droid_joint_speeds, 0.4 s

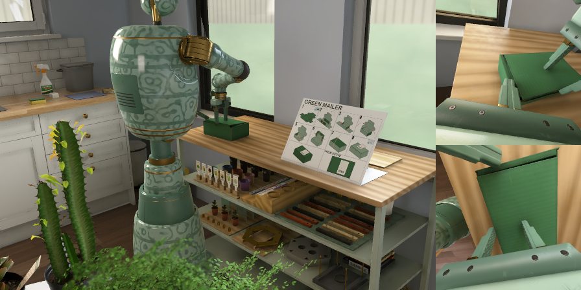R joints 72 0 -99 64 99 -87 6, 454 30 95, 0 0 -100, 100 -4 0, 56. L joints 41 48 -85 106 -6 -41 92, 463 151 89, 74 -37 -56, -45 -89 1, 0. Torso joints 433. Base. Camera -1193 -1477 677, 69 65 -31, 67 -74 -4

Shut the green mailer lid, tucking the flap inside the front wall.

[-0.03, -0.01, -0.03, -0.02, -0.08, 0.05, 0.02, 0.50, 0.00, 0.00, 0.00, 0.00, 0.00, 0.00, 0.00, 1.00, 0.000, 0.000, 0.000, 0.000]
